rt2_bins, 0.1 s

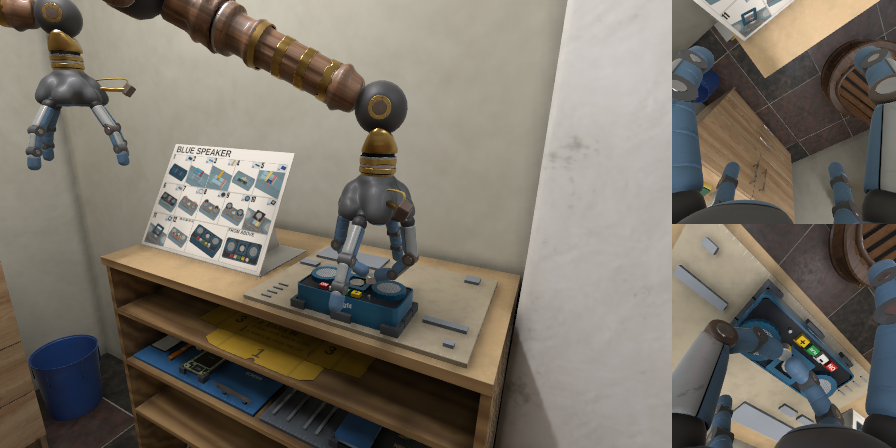R 553 -384 89, -4 1 -100, 22 98 0, 11, tips 0 -15 163, 122 0 174, 0 15 163, -126 0 172. L 610 296 262, 0 0 -100, 0 -100 0, 195, tips 0 110 179, 110 0 179, 0 -110 179, -110 0 179. Camera -52 -509 373, 91 29 -29, 30 -95 1

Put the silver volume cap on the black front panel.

0 124 128 125 128 128 129 255 128 128 128 128 128 128 128 128 128 128 128 128 128 128 128 128 128 128 0 128 128 128 128 128 128 128 128 128 128 128 128
